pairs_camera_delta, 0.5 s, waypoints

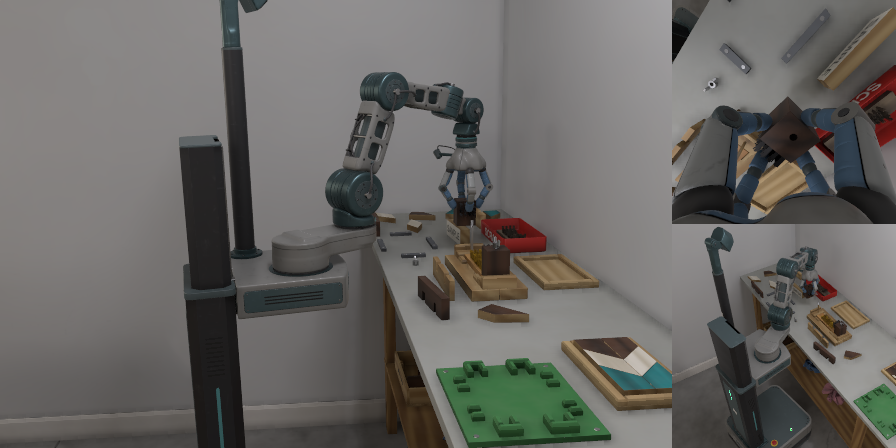R 369 -60 1953, 3 97 22, 100 -4 3, 49, tips 0 -34 157, 43 0 157, 0 34 157, -43 0 157. Base. Camera 1407, -3 -97 -22

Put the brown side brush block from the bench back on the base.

position x=-5 y=-33 z=-108 rotation rx=-0.2 ry=-0.3 rz=+0.0 grip=-15 thumb thumb_x=+0 thumb_y=+9 thumb_z=-3 index index_x=-15 index_y=+0 index_z=-4 middle middle_x=+0 middle_y=-15 middle_z=-5 ring ring_x=+13 ring_y=+0 ring_z=-3 | base forward=+0 left=+0 turn_left=+0.0
